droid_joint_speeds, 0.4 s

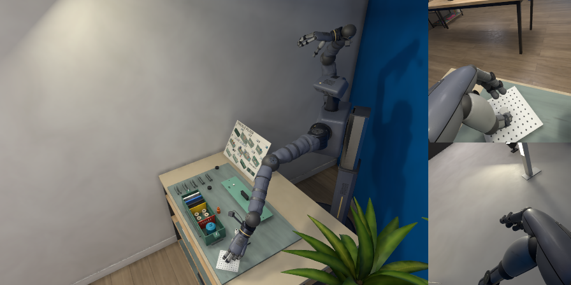R joints 163 12 -53 73 87 -104 36, 221 8 826, 68 7 -73, 59 54 60, 96, tips 15 -12 123, 21 106 124, 4 106 125, -13 107 122, -28 104 102. L joints 85 56 129 47 -66 -28 -27, 299 914 69, 42 12 -90, 14 -99 -6, 32, tips 15 -23 124, 24 -71 126, 6 -71 126, -10 -40 66, -22 -39 59. Torso joints 694. Base. Camera -142 1558 1219, 48 -70 -53, -85 -52 -10

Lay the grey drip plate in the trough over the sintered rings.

[0.00, 0.00, 0.00, 0.00, 0.00, 0.00, 0.00, 0.00, 0.000, 0.000, 0.000, 0.000, 0.000, 0.000, 0.000, 0.000, 0.000, 0.000, 0.000, 0.000, 0.000, 0.000, 0.000, -0.43, 0.14, 0.03, -0.26, 0.54, -0.50, -0.61, 0.66, 0.000, 0.000, 0.000, 0.000, 0.000, 0.000, 0.000, 0.000, 0.000, 0.000, 0.000, 0.000, 0.000, 0.000, 0.000, 0.000, 0.000, 0.000, 0.000]
